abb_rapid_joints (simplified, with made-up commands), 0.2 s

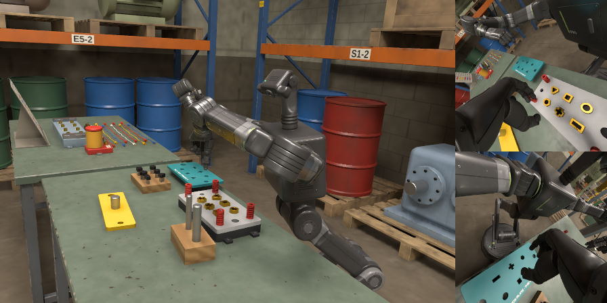R joints 106 59 -67 100 -38 115 106, 345 -265 205, 0 0 -100, -74 67 0, 27, tips 15 17 124, 16 76 126, 6 43 74, -10 40 66, -21 39 60. L joints 131 56 -98 109 139 -75 -42, 379 153 207, 0 -1 -100, 10 99 -1, 33, tips 15 -22 124, 24 -70 125, 6 -70 125, -10 -41 66, -21 -39 60. Torso joints 204. Base. Camera 531 1344 589, -18 -95 -27, -98 17 5
T_ROB_R: MoveAbsJ [106.0,58.9,-67.0,99.9,-38.2,114.7,105.7], v10, fine, tool0;
T_ROB_R: g_MoveTo 27.4;
T_ROB_R: Set_thumb [14.5,17.4,124.4];
T_ROB_R: Set_index [15.6,76.2,125.8];
T_ROB_R: Set_middle [6.0,43.5,73.8];
T_ROB_R: Set_ring [-9.7,39.9,65.8];
T_ROB_R: Set_little [-21.4,39.1,59.6];
T_ROB_L: MoveAbsJ [131.1,56.0,-97.6,108.5,138.9,-74.6,-42.2], v10, fine, tool0;
T_ROB_L: g_MoveTo 33.3;
T_ROB_L: Set_thumb [15.0,-21.9,124.1];
T_ROB_L: Set_index [23.8,-69.9,125.1];
T_ROB_L: Set_middle [6.2,-70.3,125.1];
T_ROB_L: Set_ring [-10.0,-40.6,65.7];
T_ROB_L: Set_little [-21.5,-39.4,59.6];
Set_torso [204.0];
Set_base [0.0,0.0,0.0];

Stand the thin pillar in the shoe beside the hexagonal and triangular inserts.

T_ROB_R: MoveAbsJ [106.1,58.9,-67.0,99.9,-38.1,114.7,105.8], v10, fine, tool0;
T_ROB_R: Set_thumb [14.6,17.4,124.4];
T_ROB_R: Set_middle [5.8,43.7,73.5];
T_ROB_R: Set_ring [-9.7,39.9,66.0];
T_ROB_R: Set_little [-21.0,39.1,59.1];
T_ROB_L: MoveAbsJ [130.6,60.2,-98.7,102.3,138.3,-81.2,-48.8], v300, fine, tool0;
T_ROB_L: g_MoveTo 34.6;
T_ROB_L: Set_thumb [15.0,-21.7,124.4];
T_ROB_L: Set_index [23.9,-71.8,125.5];
T_ROB_L: Set_middle [6.2,-70.2,125.0];
T_ROB_L: Set_ring [-10.1,-40.7,65.1];
T_ROB_L: Set_little [-21.3,-38.8,59.3];
